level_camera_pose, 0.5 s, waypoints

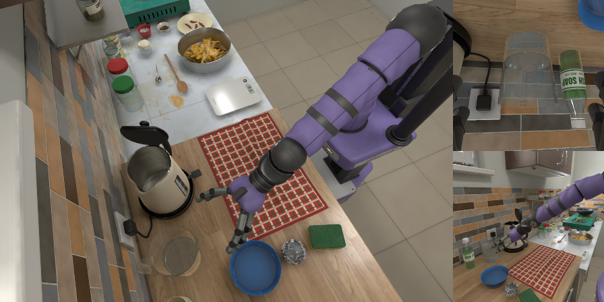R -49 672 174, -65 64 -41, 54 0 -84, 126, tips 19 -74 147, 18 74 147, -18 74 147, -18 -74 146. Camera 825, -4 87 49, 100 4 0
R488668294435564459554500416126t500500500i500500500m500500500r500500500

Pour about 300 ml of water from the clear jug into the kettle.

R480671289435564459553500416126
